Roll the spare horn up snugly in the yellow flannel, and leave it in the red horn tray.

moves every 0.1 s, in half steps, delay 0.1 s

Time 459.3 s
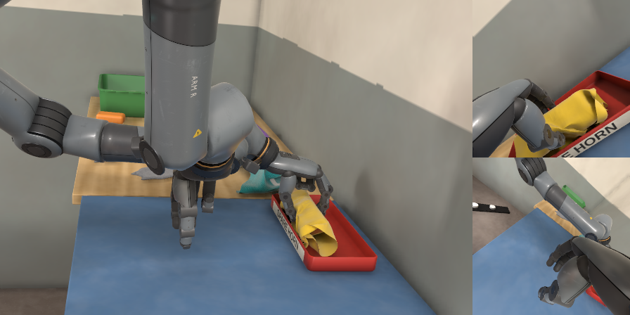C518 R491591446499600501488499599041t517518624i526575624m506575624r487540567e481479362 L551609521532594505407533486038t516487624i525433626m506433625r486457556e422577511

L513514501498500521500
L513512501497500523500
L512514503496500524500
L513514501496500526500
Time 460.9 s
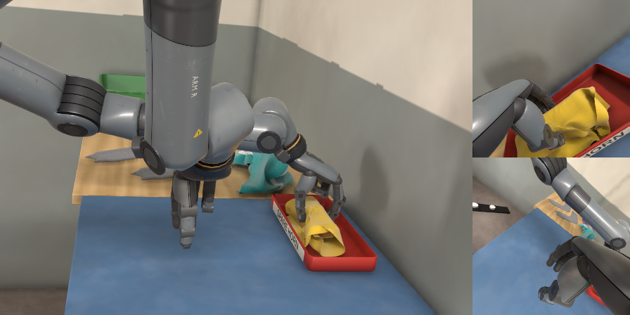C518 R491591446499600501488499599041t517518624i526575624m506575624r487540567e481479362 L555610522511599501402511485038t516487624i525433626m506433625r486457556e438564506

L511464500504500474500e471520514
L514464502506500470500e475522509
L519464501506500464500e477524504
L520470504505500461500
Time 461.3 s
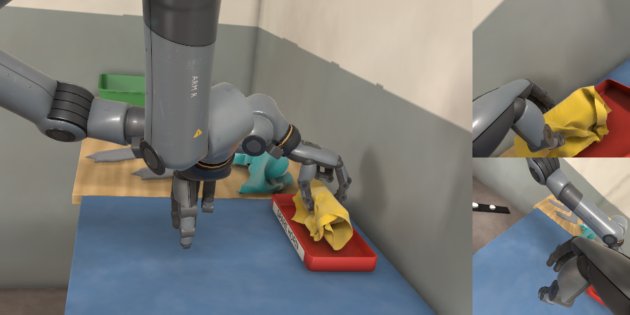C518 R491591446499600501488499599041t517518624i526575624m506575624r487540567e481479362 L559602522532595505406532486038t516487624i525433626m506433625r486457556e432568510

L523478503506500464500
L523488503505500466500
L519494501505500467500
L514500502504500474500
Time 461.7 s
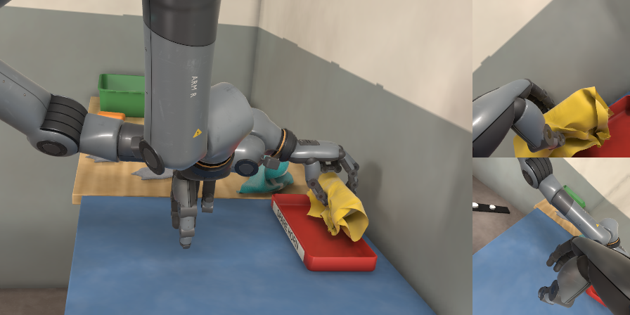C518 R491591446499600501488499599041t517518624i526575624m506575624r487540567e481479362 L565598523556583508418556488038t516487624i525433626m506433625r486457556e430574506

L509500499503500482500
L503498499502500490500
hold
hold
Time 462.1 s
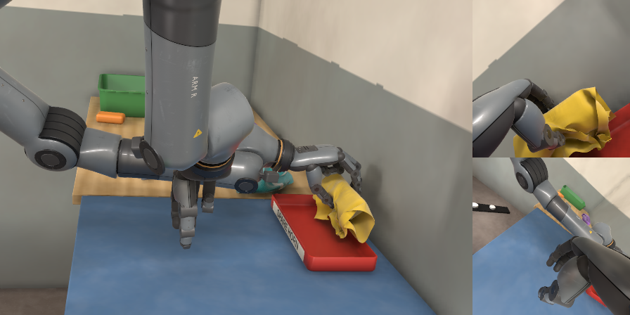C518 R491591446499600501488499599041t517518624i526575624m506575624r487540567e481479362 L567598523565575509425566489038t516487624i525433626m506433625r486457556e430578500

hold
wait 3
L501504498506500500500
L500512494512500503500
L497516492512500503500
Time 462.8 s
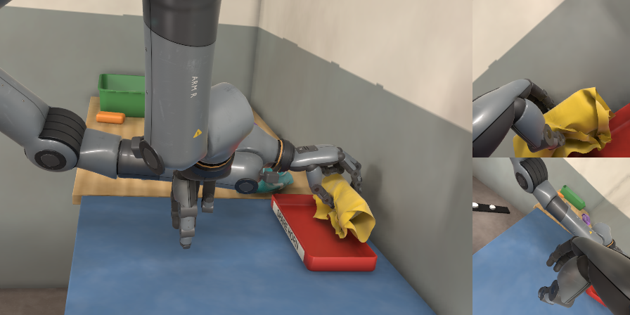C518 R491591446499600501488499599041t517518624i526575624m506575624r487540567e481479362 L567598523565575511425566490038t516487624i525433626m506433625r486457556e431578499

L494512493510500502500
L486506497
L481504494
L480502496
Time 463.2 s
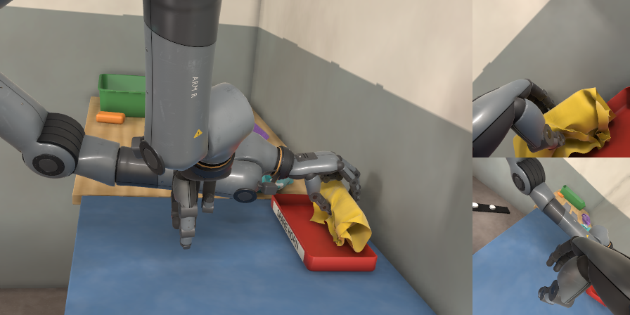C518 R491591446499600501488499599041t517518624i526575624m506575624r487540567e481479362 L566602522564575516424565494038t516487624i525433626m506433625r486457556e430581497

L480504496
L482504497498500504500
L483506499497498507500
L483504499497500507500
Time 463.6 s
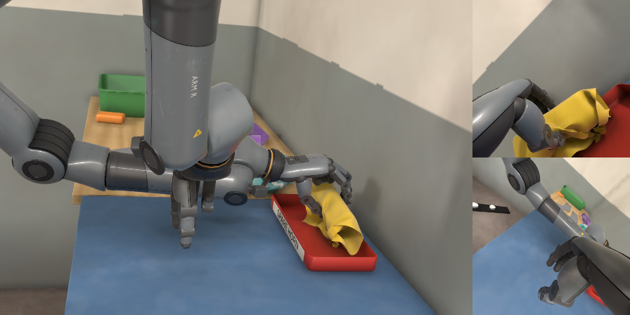C518 R491591446499600501488499599041t517518624i526575624m506575624r487540567e481479362 L562603522563576516424564494038t516487624i525433626m506433625r486457556e426584498

L482506497497500507500
hold
L496498498499500502500
hold
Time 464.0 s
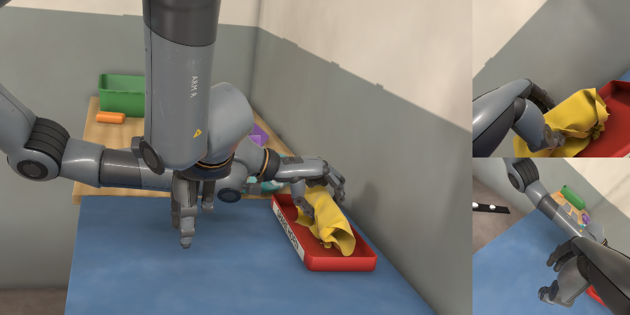C518 R491591446499600501488499599041t517518624i526575624m506575624r487540567e481479362 L558605522559580515421560492038t516487624i525433626m506433625r486457556e423584501

hold
hold
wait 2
L496500500498500506500
L494506500493500512500
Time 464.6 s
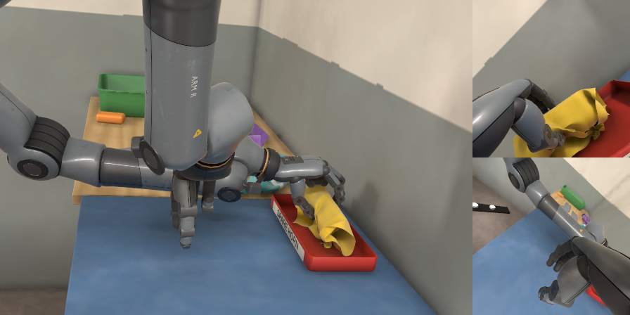C518 R491591446499600501488499599041t517518624i526575624m506575624r487540567e481479362 L558605522559580514420560492038t516487624i525433626m506433625r486457556e423584501

L491510501491498518500
L490514503489498521500
L493512501490500524500e511466531
L494514500493500527500e520464525
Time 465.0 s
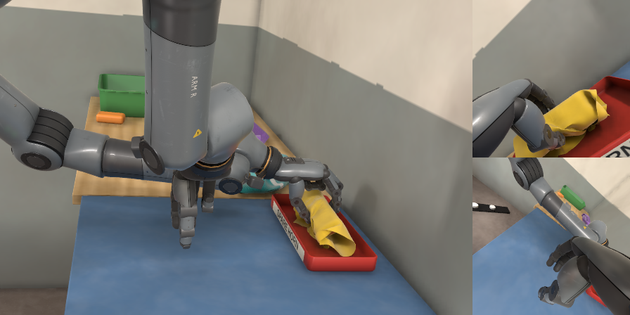C518 R491591446499600501488499599041t517518624i526575624m506575624r487540567e481479362 L557608522548587510414549488038t516487624i525433626m506433625r486457556e424580506

L496514500492500529500e526464515
L496514500492500529500e530466506
L496512498494500530500e534464501
L496510498496500531500
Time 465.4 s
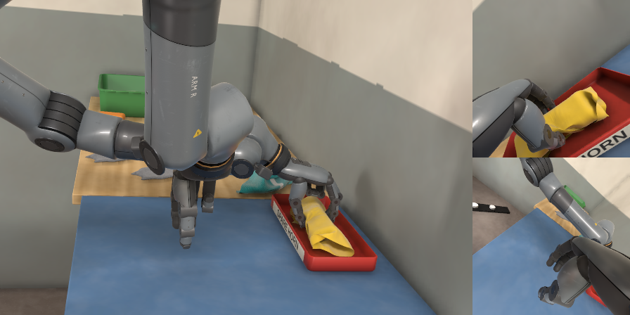C518 R491591446499600501488499599041t517518624i526575624m506575624r487540567e481479362 L555612522529596504405529486038t516487624i525433626m506433625r486457556e429572509

L496508498495500528500
L496508498496500526500
L497508501497500523500
L500508500498500516500
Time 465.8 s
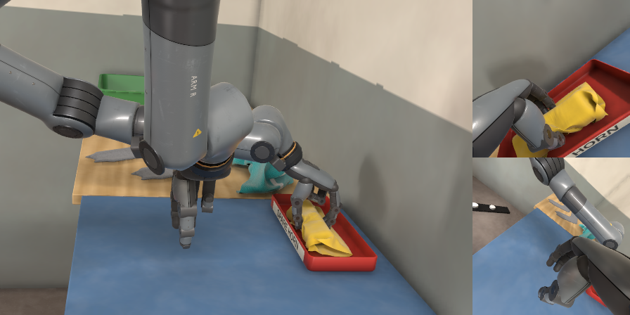C518 R491591446499600501488499599041t517518624i526575624m506575624r487540567e481479362 L554615521507600501401508485038t516487624i525433626m506433625r486457556e437565507

hold
hold
hold
hold
